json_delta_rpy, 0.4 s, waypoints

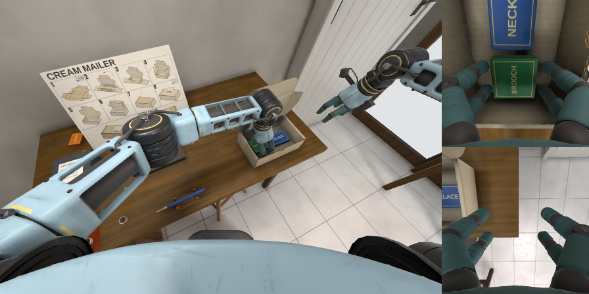R 547 -407 140, 23 11 -97, 42 -91 0, 64, tips 19 -40 131, 19 40 131, -19 40 131, -19 -40 131. L 468 -148 40, 4 -10 -99, -91 -42 0, 65, tips 19 41 131, 19 -41 131, -19 -41 131, -19 41 131. Base. Head 0 58. Camera 123 -3 581, 53 0 -85, 0 -100 0

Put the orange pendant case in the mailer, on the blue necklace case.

{"right": {"position": {"x": 0.0, "y": 0.2, "z": 0.1}, "rotation": {"roll": -0.1, "pitch": 0.0, "yaw": 0.0}, "thumb": {"thumb_x": 0.0, "thumb_y": 0.2, "thumb_z": 0.0}, "index": {"index_x": 0.0, "index_y": 0.8, "index_z": 0.0}, "middle": {"middle_x": 0.0, "middle_y": 0.1, "middle_z": 0.0}, "ring": {"ring_x": 0.0, "ring_y": -0.2, "ring_z": 0.0}}, "left": {"position": {"x": -30.4, "y": 20.0, "z": 76.6}, "rotation": {"roll": 0.1, "pitch": 0.2, "yaw": 0.0}, "grip": 0.58, "thumb": {"thumb_x": 0.0, "thumb_y": -0.2, "thumb_z": 0.0}, "index": {"index_x": 0.0, "index_y": 0.4, "index_z": 0.0}, "middle": {"middle_x": 0.0, "middle_y": 0.5, "middle_z": 0.0}, "ring": {"ring_x": 0.0, "ring_y": 0.4, "ring_z": 0.0}}, "base": {"forward": 0.1, "left": 0.2, "turn_left": 0.0}, "head": {"pan": -0.1, "tilt": -0.1}}
